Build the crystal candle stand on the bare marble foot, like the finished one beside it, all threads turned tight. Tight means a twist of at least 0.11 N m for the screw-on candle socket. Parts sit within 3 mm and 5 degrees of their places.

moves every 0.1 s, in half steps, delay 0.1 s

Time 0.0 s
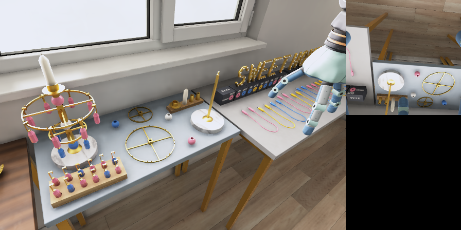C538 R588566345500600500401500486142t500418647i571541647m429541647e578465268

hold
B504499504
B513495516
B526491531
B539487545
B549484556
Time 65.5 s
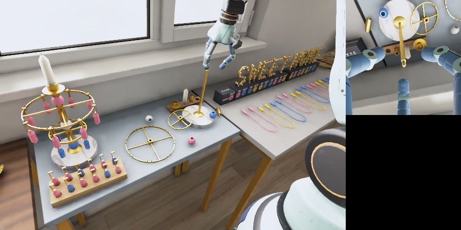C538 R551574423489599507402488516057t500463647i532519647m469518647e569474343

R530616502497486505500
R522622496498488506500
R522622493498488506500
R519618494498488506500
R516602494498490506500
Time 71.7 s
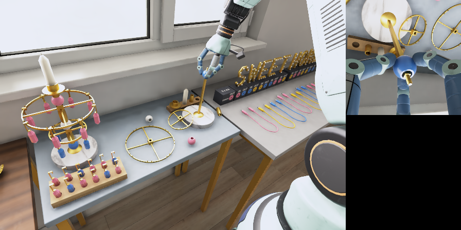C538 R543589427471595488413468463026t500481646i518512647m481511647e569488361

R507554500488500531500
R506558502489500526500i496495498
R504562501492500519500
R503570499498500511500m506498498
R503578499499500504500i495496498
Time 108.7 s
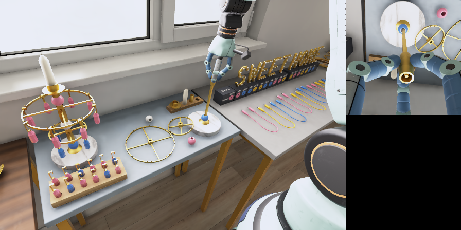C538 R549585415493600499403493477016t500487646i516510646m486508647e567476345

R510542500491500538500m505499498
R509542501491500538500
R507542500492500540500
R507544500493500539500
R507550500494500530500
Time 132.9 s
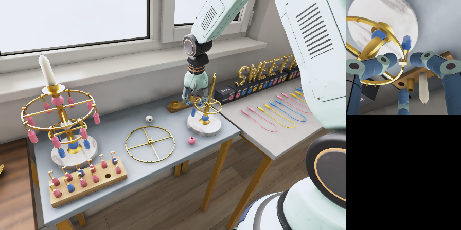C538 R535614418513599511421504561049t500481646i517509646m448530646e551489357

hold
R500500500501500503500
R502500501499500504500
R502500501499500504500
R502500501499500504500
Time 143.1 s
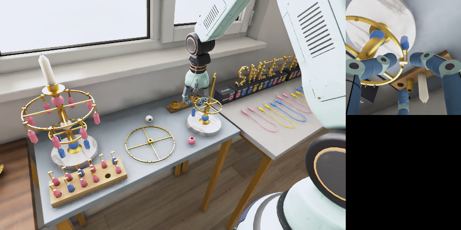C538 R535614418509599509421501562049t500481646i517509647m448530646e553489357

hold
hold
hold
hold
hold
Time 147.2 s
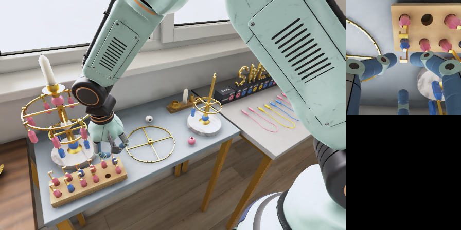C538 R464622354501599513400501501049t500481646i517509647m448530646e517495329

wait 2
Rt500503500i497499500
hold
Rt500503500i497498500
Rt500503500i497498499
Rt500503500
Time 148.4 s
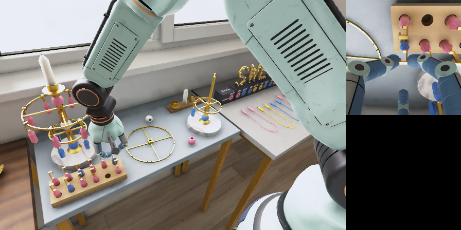C538 R464622354501599513400501501042t500486647i512507647m448530646e517495329

Ri497497498
Rt500502499i498496498
hold
R500490500
R502478501
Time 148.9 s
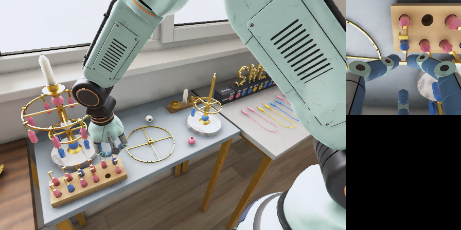C538 R464622354501599513400501501042t500486647i512507647m448530646e517494329

R513466506500496500500
R529462515500490500500
R560472529502482501500
R589486544502472501500
R603494551501468498500
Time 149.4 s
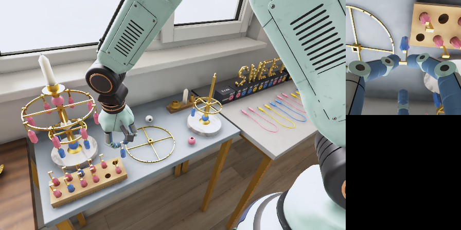C538 R476614360498599513401500488042t500486647i512506647m448530646e528486330

R606494554501468498500
R606494554500468500500
R606494554498468499500
R606494554499468497500
R606494554501468498500
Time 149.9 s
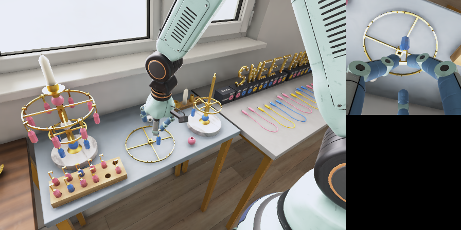C538 R505613375495599512409500459042t500486647i512506647m448530646e544478336

R605494553501468498500
R605494553501466496500
R603492554501466496500
R601494550501466498500
R587496543501468498500
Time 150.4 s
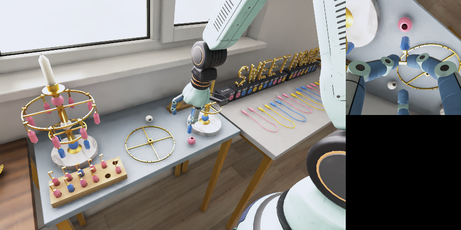C538 R532611389492599510425500433042t500486647i512506647m448530646e557476341

R571496534501474498500
R547498523501482498500
R530500513501488498500
R513500506
R505500503
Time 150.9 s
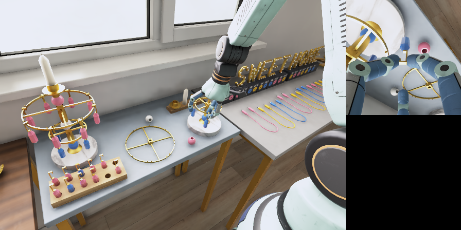C538 R544610395490599509436501423042t500486647i512506647m448530646e562476343

hold
hold
hold
R500500510501498498500
R501500520499498497500
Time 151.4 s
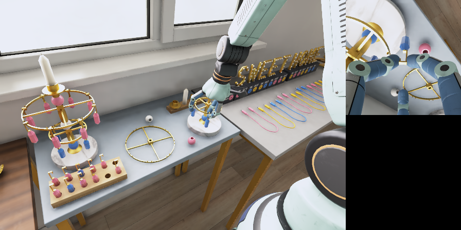C538 R545610396491599509437502422042t500486647i512506647m448530646e562476344

R499504526498498499500
R500510524499498497500
R501514516
R501516506
R499510502
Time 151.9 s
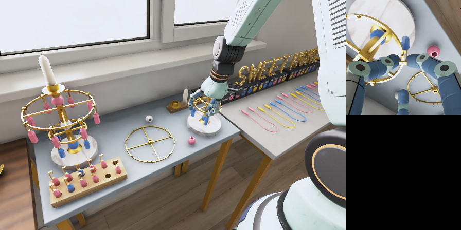C538 R545613401493599508438502422042t500486647i512506647m448530646e561479348

R500504500
hold
hold
Rt500497499i503501500
hold
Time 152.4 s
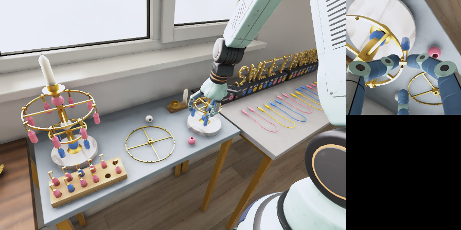C538 R545614401493599508438502422043t500486647i512507647m448530646e561480349

Rt500497499
Rt500495500i502502499
Rt500497501i503502500
hold
hold
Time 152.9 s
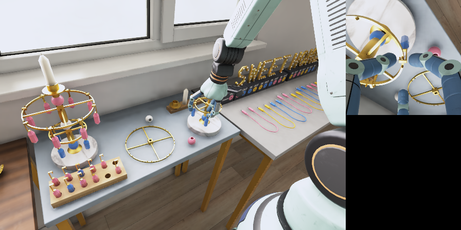C538 R545614401493599509438502422049t500480647i516509646m448530646e561480349

Rt500501500
hold
hold
hold
hold
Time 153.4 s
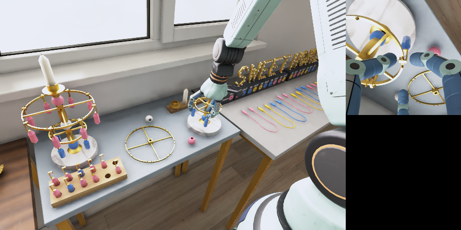C538 R545614401493599509438502422049t500481647i517509646m448530646e561480349

hold
hold
hold
hold
hold
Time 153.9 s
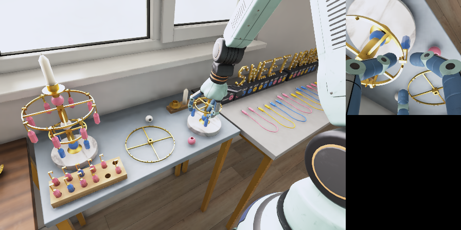C538 R545614401493599509438502422049t500481647i517509646m448530646e561480349

R498490499
R495480497500498500500
R477472487498490496500
R453470473497482493500
R429468458498472489500
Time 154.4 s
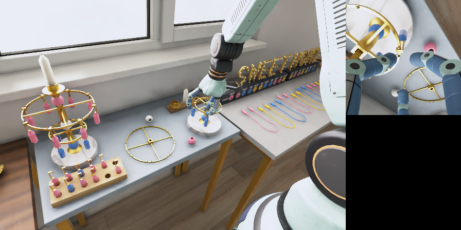C538 R540608398495600507444503417049t500481647i517509646m448530646e560477344

R413468447497466486500
R404472441499460484500
R401480439500454483500
R402492435504448483500
R404502431506444485500
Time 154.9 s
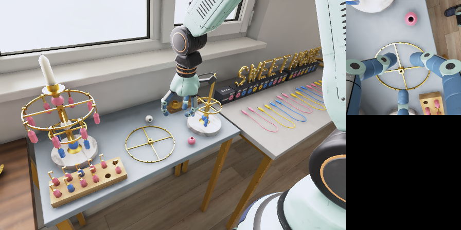C538 R512602380509599510487511401049t500481647i517509646m448530646e549475334

R405512430509440487500
R407520431511438488500
R409522430514438490500
R409522428516436491500
R408522425516436494500
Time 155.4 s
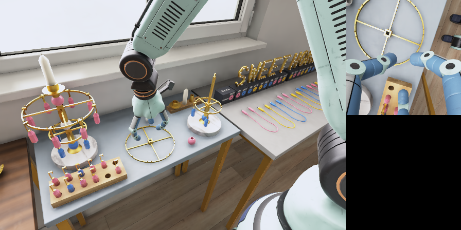C538 R490607363510596527540521411049t500481647i517509646m448530646e534479326

R411524429516438494500
R412522430518438495500
R411522429517438497500
R412520430516440494500
R412520430517440492500
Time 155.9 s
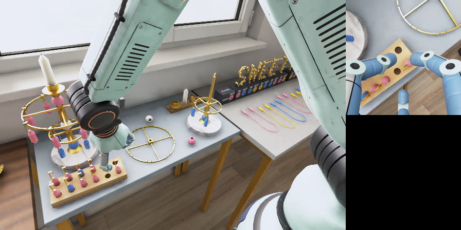C538 R465612344494590544583528453049t500481647i517509646m448530646e520486315

R412520430520444492500
R417518433520448492500
R429516441517454492500
R442512453516464494500
R463508469512476496500
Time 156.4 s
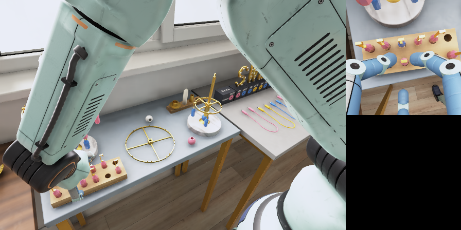C538 R444617328479582553597525499049t500481647i517509646m448530646e508496303

R478504482506486499500
R488502492503492499500
hold
hold
hold
R499512502
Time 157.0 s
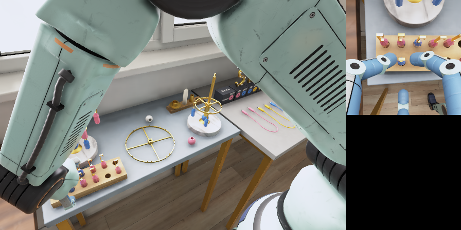C538 R441617325476581554597524507049t500481647i517509646m448530646e507498301

R496524502
R496530502
R498528503
R501518503
hold
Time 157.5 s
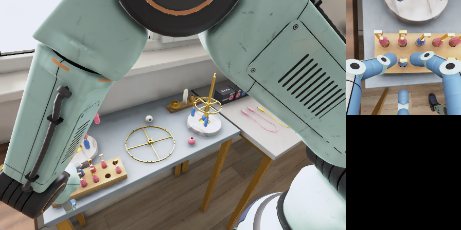C538 R440624326476581554597524507049t500481647i517509646m448530646e503502301

hold
hold
Rt500504500i497499500
hold
Rt500504500
Ri497499500
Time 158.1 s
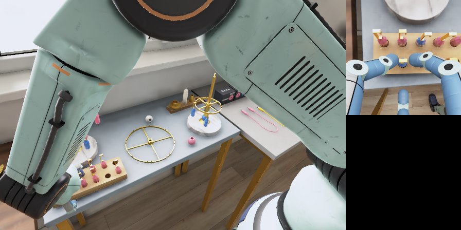C538 R440624326476581554597524507045t500485647i514508646m448530646e504502301

Rt500502500i497498500
Rt500501500
hold
Rt500501499
Ri498498499
Rt500502498i497497499
Rt500502499
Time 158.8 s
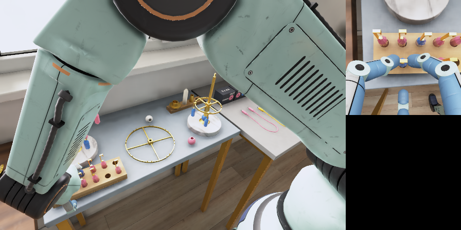C538 R440624326476581554597524507043t500486647i512507647m448530646e504502301

Ri497497499
R500498500t500502500
R500488500
R498474499
R499450497505506503500
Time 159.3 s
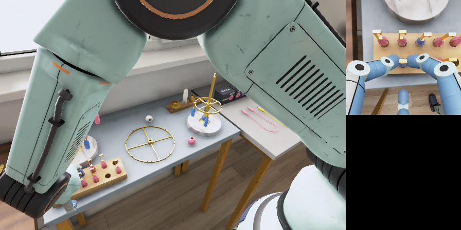C538 R440622326476581554597524507042t500486647i511507647m448530646e505500301

R501428498512516508500
R505408503521534515500
R516400516527548516500
R541432546519550511500
R566472577508546503500
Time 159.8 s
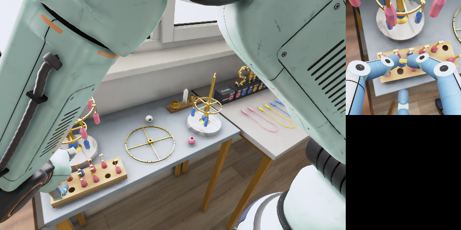C538 R443600328485569571593535485042t500486647i511507647m448530646e510493298

R579494593498544499500
R581500594496542499500
R582500593494540501500
R582502593494540501500
R579502593494540501500
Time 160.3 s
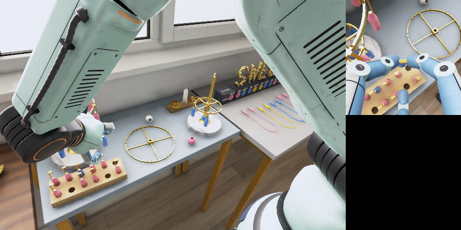C538 R465598353513571569579535450042t500486647i511507647m448530646e516490312

R579502593494540501500
R581500594494540501500
R581500594494540501500
R581502594496540502500
R582502596496540502500
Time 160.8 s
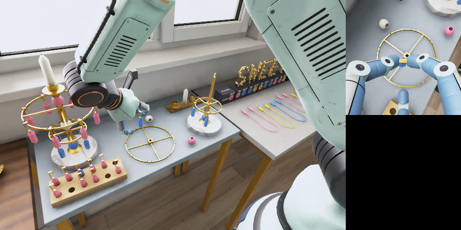C538 R488599378536575555554532422042t500486647i511507647m448530646e522489328

R582502596496538502500
R582500593498538503500
R583500594497540505500
R582502593497540505500
R581502594498538503500
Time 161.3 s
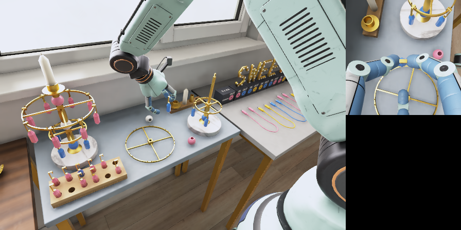C538 R511600404550579536520529407042t500486647i511507647m448530646e530492344

R581502594499538504500
R585502595498540506500
R585504592498540506500
R586512586498544503500
R587524572499548502500
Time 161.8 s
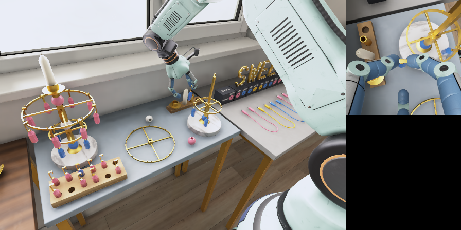C538 R533601429556582513482527405042t500486647i511507647m448530646e539503363

R573540538497550498500
R559550506495548497500
R536542491495534497500
R518526488498520496500
R507512493
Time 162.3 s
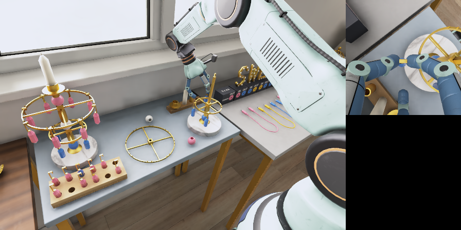C538 R549611434557581487447524419042t500486647i511507647m448530646e544518374

R502504497500504500500
hold
hold
hold
R497500491498496499500
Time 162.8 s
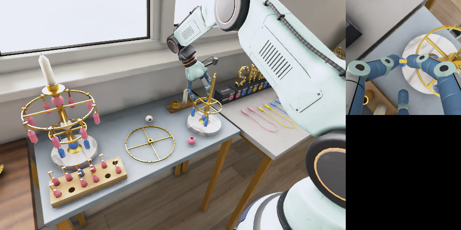C538 R550612433557581485444524421042t500486647i511507647m448530646e544518374

R495502479498492499500
R493506475499492497500
R493510478499492497500
R496514488
R498516496
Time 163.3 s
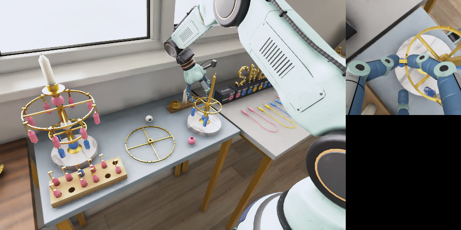C538 R548614428559580488450524417042t500486647i511507647m448530646e542515372

R501512498
hold
R500500500
hold
hold
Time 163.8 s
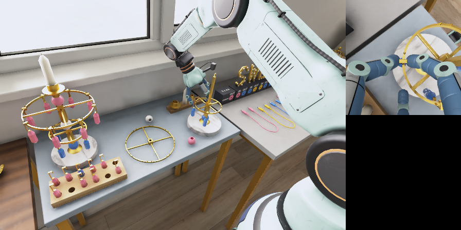C538 R548615428559580488450524417042t500486647i511507647m448530646e542516372

Rt500497499i503501500m496502500
Rm497502500
Rt500497499i503502500
Rt500495500m498501500
Rt500497501i502502500
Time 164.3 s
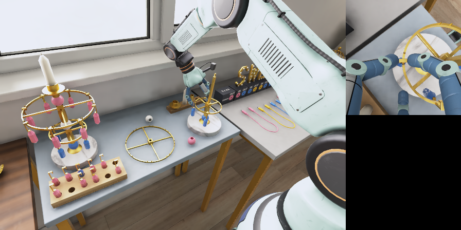C538 R548615428559580488450524417048t500483646i514508647m446531646e542516372

Ri502501500
Rm498501501
Rt500501500
hold
Rm498502500
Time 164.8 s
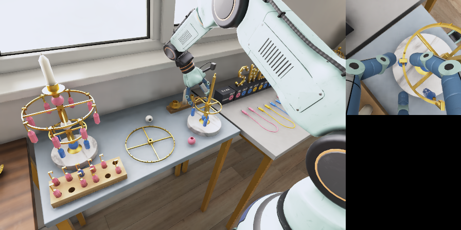C538 R548615428559580488450524417053t500481647i516509647m443533647e542516372

Rm497502500
hold
Rm497501500
Rm497501500
Rm497501500
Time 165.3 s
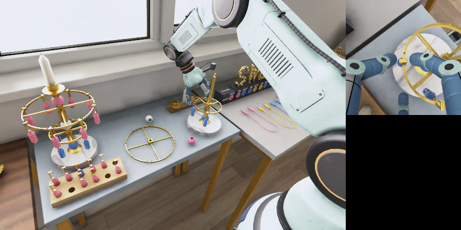C538 R548615428559580488450524417056t500481647i516509647m439535647e542516372

R500500500501500503500m497502500
R502500501501502503500m497502500
R503498502501502503500
R502500501m497502500
Rm497502499
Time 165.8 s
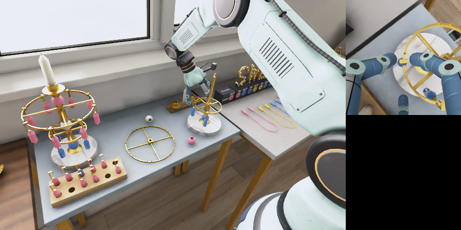C538 R549615429557581487449524417059t500481647i516509647m435538647e543515372

Rm497502499
Rm497502499
Rt500502500i499499500
Rt500504500i497498500m498501499
Rt500504500m498501499
